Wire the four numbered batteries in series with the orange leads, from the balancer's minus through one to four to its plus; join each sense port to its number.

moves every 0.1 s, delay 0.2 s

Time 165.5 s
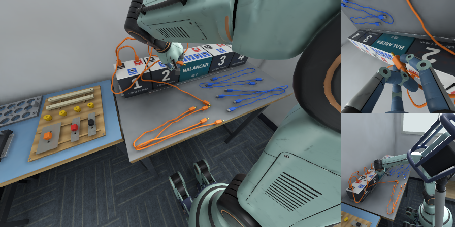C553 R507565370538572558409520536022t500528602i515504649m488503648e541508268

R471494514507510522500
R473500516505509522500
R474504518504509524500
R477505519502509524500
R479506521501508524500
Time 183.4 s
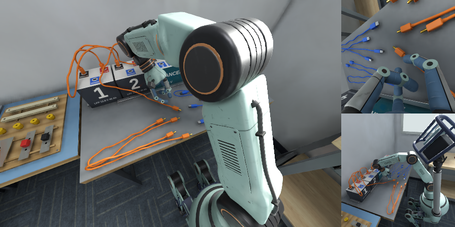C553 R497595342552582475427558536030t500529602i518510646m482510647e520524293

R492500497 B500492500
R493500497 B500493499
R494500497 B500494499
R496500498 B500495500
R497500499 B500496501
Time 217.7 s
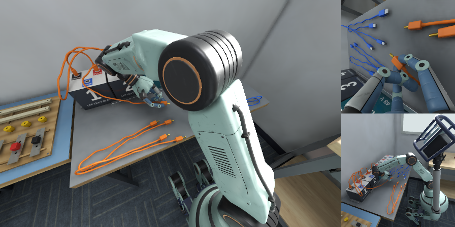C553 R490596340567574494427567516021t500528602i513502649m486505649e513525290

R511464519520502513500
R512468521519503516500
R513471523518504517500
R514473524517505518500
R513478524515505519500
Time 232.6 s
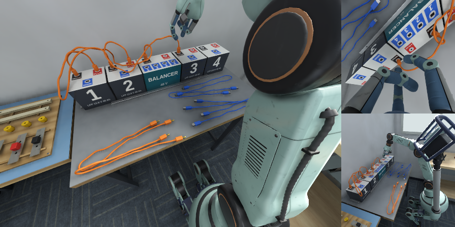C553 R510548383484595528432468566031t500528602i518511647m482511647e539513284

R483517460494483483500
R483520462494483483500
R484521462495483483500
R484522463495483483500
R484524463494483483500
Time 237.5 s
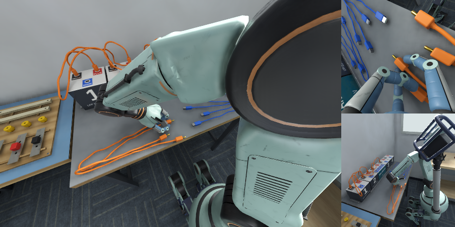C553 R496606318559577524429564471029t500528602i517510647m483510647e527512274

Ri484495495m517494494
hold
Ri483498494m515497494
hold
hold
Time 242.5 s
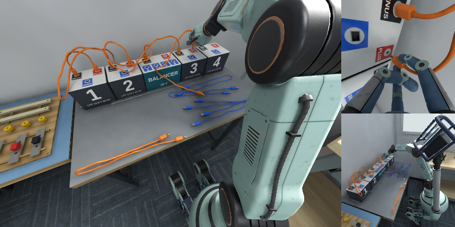C553 R531569425477564573496424565021t500528602i513501649m487504649e544517292

R500506500
R500504500
hold
hold
R500501500
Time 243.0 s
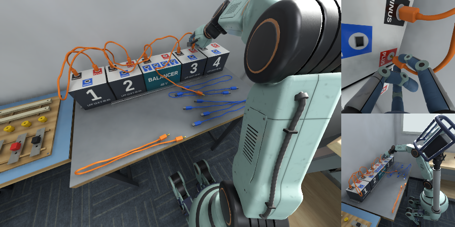C553 R531572425474565571499426567021t500528602i514501649m487505649e545518294

hold
R500502500
R500505501
R500508501
R500511501
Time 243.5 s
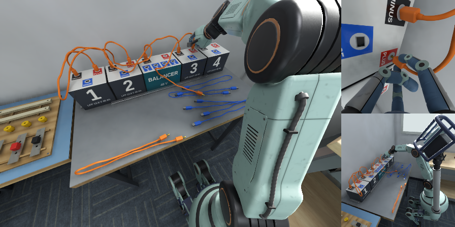C553 R532572425474565572499426567021t500528602i514502649m487505649e545518294

R500513501
hold
R500507501
R500505501
hold
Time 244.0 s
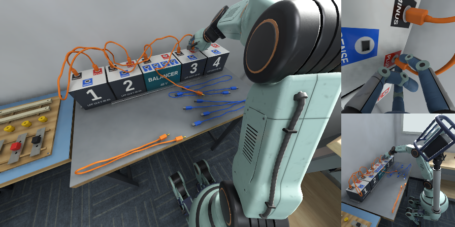C553 R532575425474564572499425567022t500528602i514503649m488508649e545518294

hold
Ri503503500m496503500
Ri510506499m490506499
hold
Ri510506499m489506500
Ri505505500m495502500
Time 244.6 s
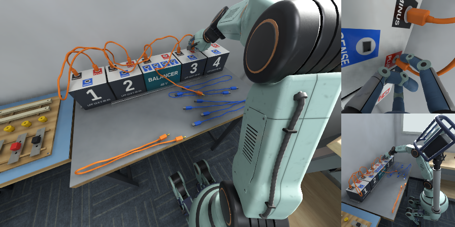C553 R532576425474565571499426567026t500528602i517505649m485510649e545518294

R500500500i501504499m498500499
Ri498502499
Ri498501499
Ri499501499
hold
hold
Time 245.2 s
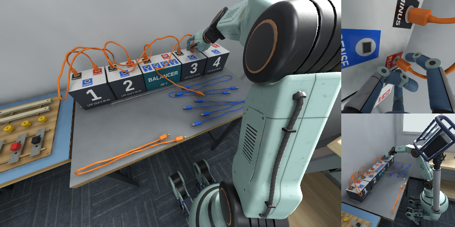C553 R532577425474565571499426567038t500528602i523512647m477514647e545518294

R499497501498499498500
R499494502495498496500
R499492502493497494500
R499491503492497493500
R499490503491497492500
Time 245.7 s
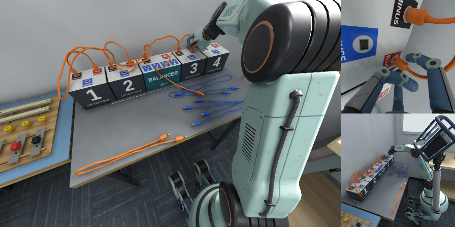C553 R531575425475569568495429570038t500528602i523513647m477514647e545519296

R499490503491497492500
R498489503491496492500
R498490503491496493500
R499492502493498494500
R500494501495499496500
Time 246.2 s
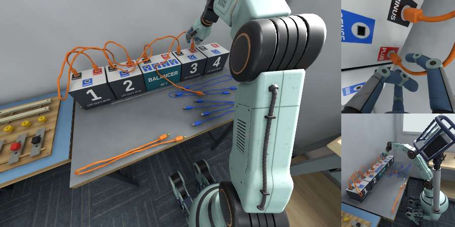C553 R531570426483583553480444580038t500528602i523513647m477514647e544525304

R499496501498499498500
hold
hold
R500500499
hold
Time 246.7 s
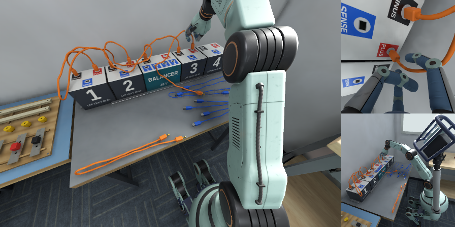C553 R531568426486587548476450583038t500528602i523512647m477514647e544531311

hold
Ri491496500m508495499
Ri487493501m513492500
Ri487493500m513492500
Ri490495499m510494499
Ri494497499m506496499
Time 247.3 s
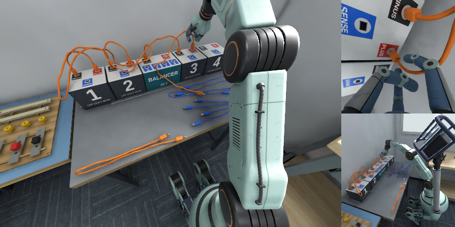C553 R531568426486586548476450583029t500528602i517509647m483510647e544531310

hold
hold
hold
hold
hold
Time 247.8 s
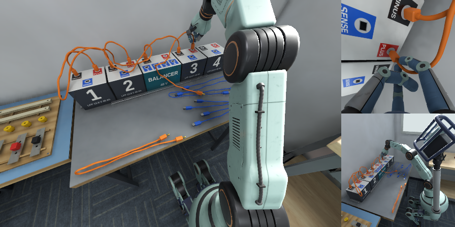C553 R531568426486586548476450583017t500528602i510505648m490505648e544531311

R500505501
R500510500
R500513500i496499498m504498498
R500513500i493497497m506497497
R500517501i491494495m508493496
R500519502i488491494m510490495
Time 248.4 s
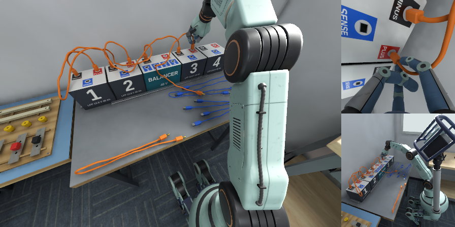C553 R531570426486586549476449582019t500528602i510507648m491507648e544530310

R501519502i486487492m512486493
Ri484485491m514484491
hold
hold
R500511501
R500505501
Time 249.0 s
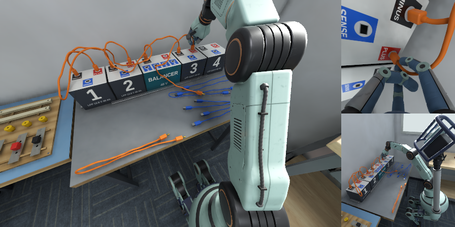C553 R531571427485585551476447582018t500528602i509506648m490506648e544529309

R501500501
R501496500
R501496498i498503498m505503498
Ri497507497m507508497
Ri496510496m510511495
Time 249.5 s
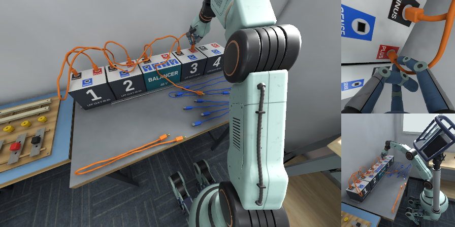C553 R531570427486586549476449583015t500528602i508501648m490501648e544531310

Ri493509495m511510494
Ri490505494m510505494
Ri487500495m504498499
Ri494496499m499493501
Ri501498500m494495501
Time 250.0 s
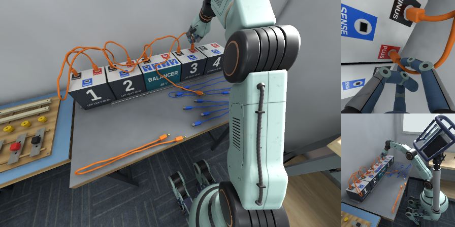C553 R531570426486587548476450583020t500528602i509509646m496512645e544531310

Ri510503500m488500500
Ri510504500m489502500
hold
hold
hold
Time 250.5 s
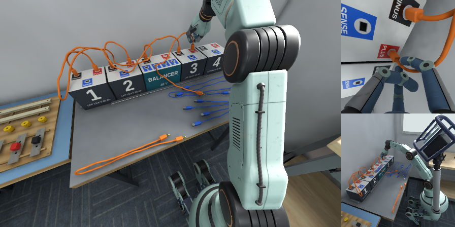C553 R531569426486586548476450583025t500528602i514508646m486509646e544531310

Rm499500500
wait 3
R503497488
R506491476
R507478472
R506467475
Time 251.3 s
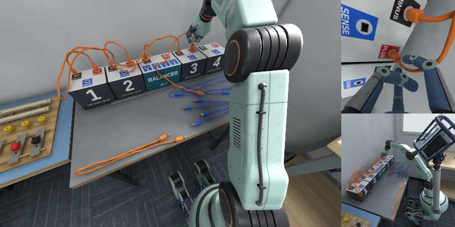C553 R532569424486586548476450583030t500528602i517510646m482511646e544528308

R503460477
R500459476498499499500
R497468472494495495500
R496481469490491490500
R495495469488488486500
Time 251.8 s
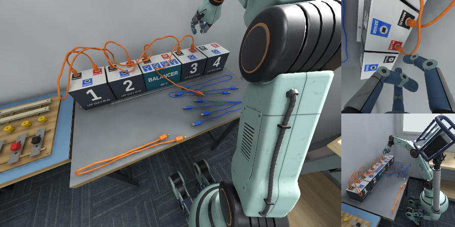C553 R534551411486587548475450583031t500528602i518510646m482511646e544520296

R494504468486486485500
R493512469485486485500
R494518471485486484500
R494522473485486484500
R493523475485486484500
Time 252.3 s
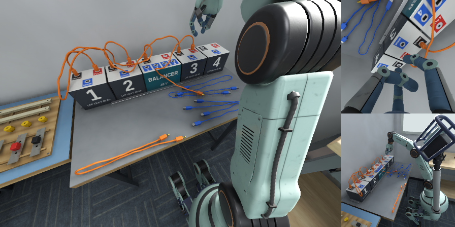C553 R532548394498596529451474583031t500528602i518510646m482511646e541519295

R494525477486486485500
R494527478486486485500
R494528479485486484500
R494529481486486485500
R495531483486486485500
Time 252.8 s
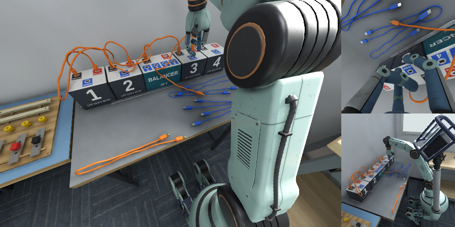C553 R529562378525597504427516566030t500528602i518510646m482511646e536519293

R496531484486487485500
R495533487486487485500
R496534489486486485500
R497535493486486485500
R498534498487487486500
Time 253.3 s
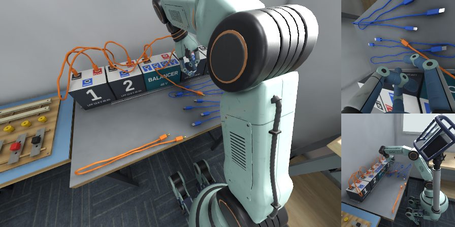C553 R527578369553585491423552537031t500528602i518510646m482511646e530521295

R499531503492492491500
R500524507
R501513505
R500504502
R500500500500500500500
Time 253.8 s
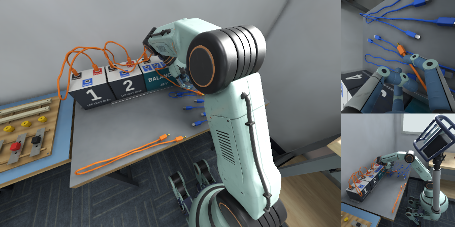C553 R527595368570570488431571512031t500528602i518510646m482511646e523529302

R500500500
R501501500
R505502498500503501500
R511504496500506502500
R517507495500509503500
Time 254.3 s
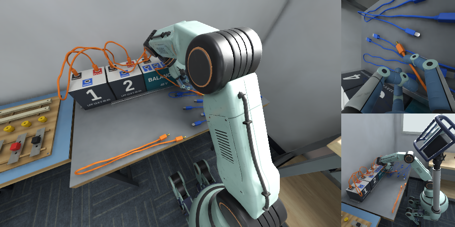C553 R527596369570570488431571512031t500528602i518510646m482511646e523529302

R519510494501511504500
R519514493501510503500
R517515494500508502500
R511514496
R506512498
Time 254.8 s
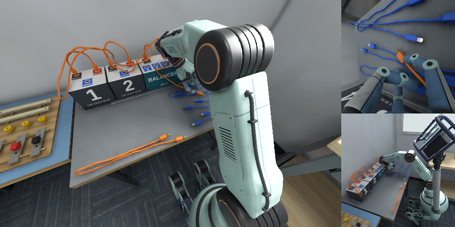C553 R536601366564574478430568524030t500528602i518510646m482511646e528528303

hold
R500502500
hold
hold
Ri491495500m508495500
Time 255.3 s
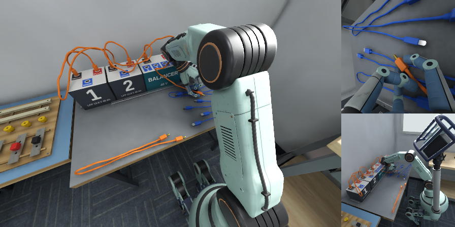C553 R539606365562574475431567527031t500528602i518510646m482511646e529528304

Ri488493499m511493499
Ri488493497m512493498
Ri485492494m514493496
Ri483494493m517494494
hold
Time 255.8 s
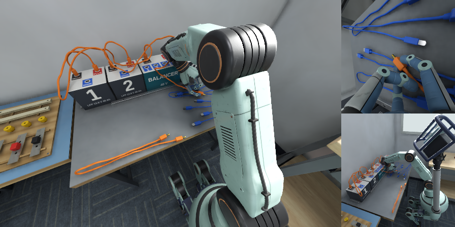C553 R539606365562574475431567527023t500528602i513505648m486506648e529528304

Ri484498494m517497493
Ri485500494m517497493
hold
hold
R505492491
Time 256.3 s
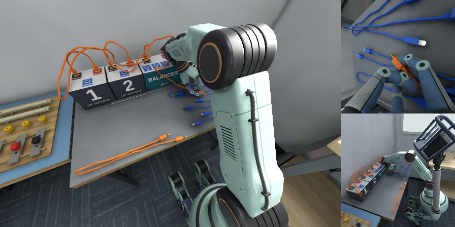C553 R539606365562574475431567527021t500528602i512502648m486504649e529528304

R511483483502500501500
R517471484509501501500
R520461492516502502500
R519458507521503504500
R515460521522504506500
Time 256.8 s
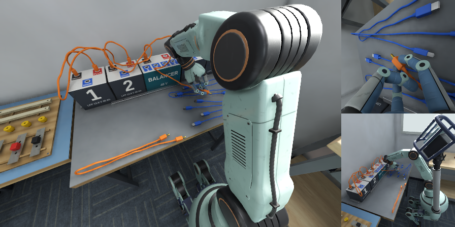C553 R543599360561576479430565531021t500528602i512502648m486504649e532521295

R512464531522505508500
R509468536522505510500
R507473537520505512500
R506475538519506514500
R505480538518506515500
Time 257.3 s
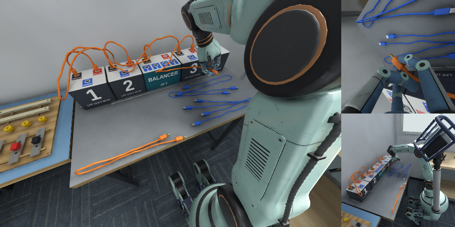C553 R551577374548587510427533560021t500528602i512502648m486504649e539513283

R504483537517506516500
R503484537516507518500
R502487537515507519500
R501490536514506520500
R501492535513505520500
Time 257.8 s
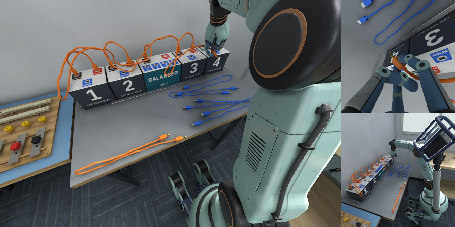C553 R552568393526591532431494572021t500528602i513501648m486505649e542514286

R500493534512505521500
R499496533511505522500
R499499533511505523500
R498502531511504522500
R496505532510503520500
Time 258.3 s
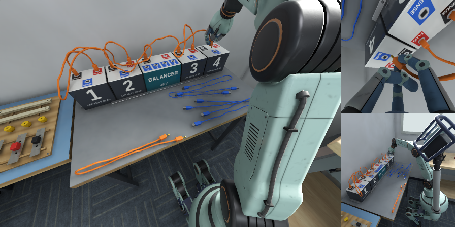C553 R551563414492585553452451573021t500528602i513501648m487506649e547518294

R495508532508502517500
R493511529504501511500
R493512522
R495508512
hold
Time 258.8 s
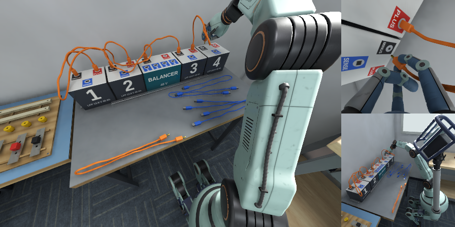C553 R548566431472572563473431567021t500528602i513501648m487506649e552525304

hold
hold
hold
hold
R500503500498500502500
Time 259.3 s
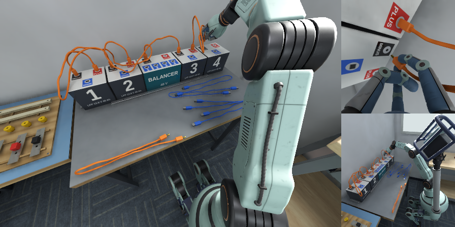C553 R547567433472572563473431567021t500528602i513501648m487506649e552527307

R501507500495500503500
R501508500494500504500
R501507500494500504500
R501507500
R501508500499500501500
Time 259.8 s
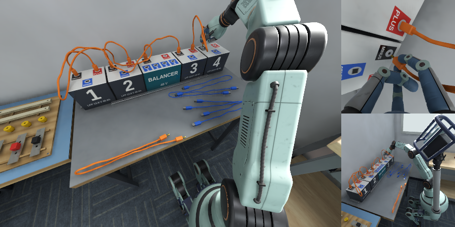C553 R547570433468575558476434571021t500528602i513501648m487506649e553530310

R500506500
R500504500
hold
hold
hold
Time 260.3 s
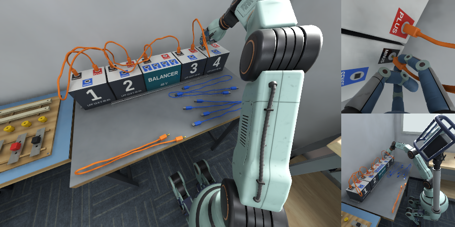C553 R547572433467575557477435573021t500528602i513501648m487507649e554531311

hold
hold
hold
hold
R500506500
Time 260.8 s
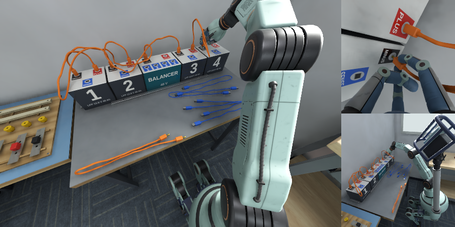C553 R547572433467575557477435573021t500528602i513501648m487507649e554531311

R500509500
R500512501
R500514502
hold
hold
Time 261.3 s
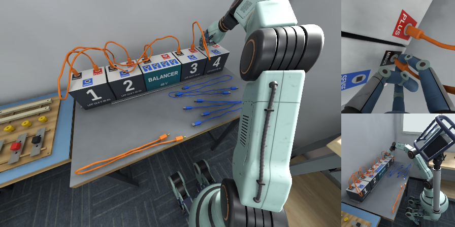C553 R547575433467575557477435572022t500528602i514501648m488509649e554530311

R500504500
hold
R500504501
hold
hold
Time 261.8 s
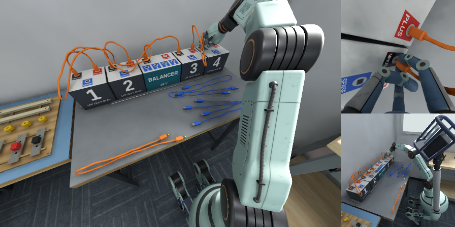C553 R547576433467575557477435572022t500528602i514501648m489509649e554530311

hold
hold
hold
R500504501500495498500
R500505502502491497500
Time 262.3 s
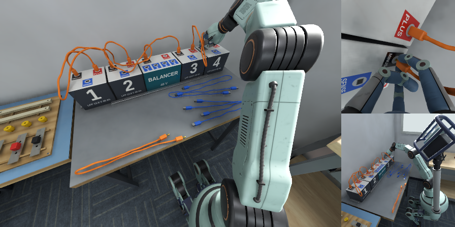C553 R547576433467575557477435572022t500528602i514501648m489509649e554530311

R500505502502489496500
R500505502502489496500
R500505502502489496500
R500505502502490496500
R500506502501494498500
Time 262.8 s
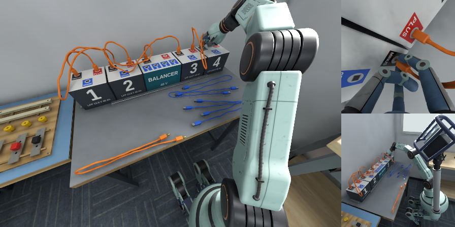C553 R547576433462575555462434564022t500528602i514501648m488509649e555532313

hold
hold
hold
R500505501
hold
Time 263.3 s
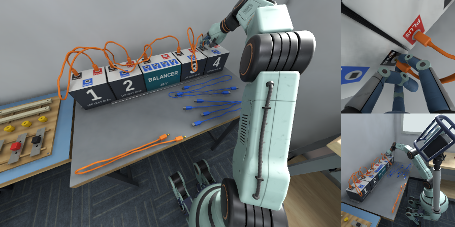C553 R547576433460575553456433560022t500528602i514502648m488509649e556534314

hold
hold
hold
R500506502498502503500
R501506502497504506500
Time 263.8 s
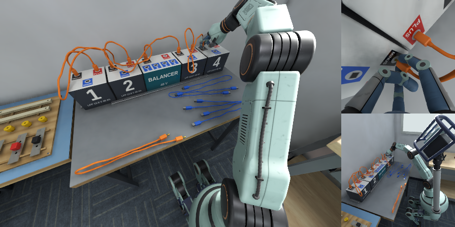C553 R548576433460575553456433560022t500528602i514501648m488509649e556534314

R502506502497504507500
R502506502497505508500
R502506502496505508500
R502506502497504507500
R501507502498503504500
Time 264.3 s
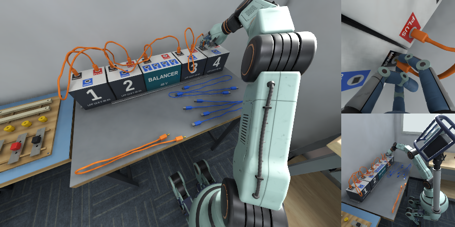C553 R548576433456572553466431565022t500528602i514501648m489510649e558534314

R501508502
R500510502
R500510502
R500508502
hold
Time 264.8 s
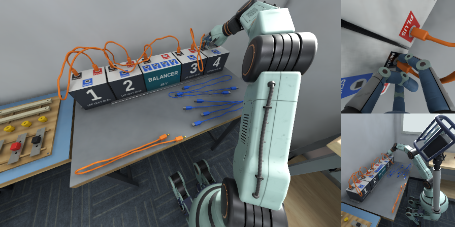C553 R548577433453570554474431568022t500528602i514501648m489511649e558535315

hold
hold
hold
hold
hold
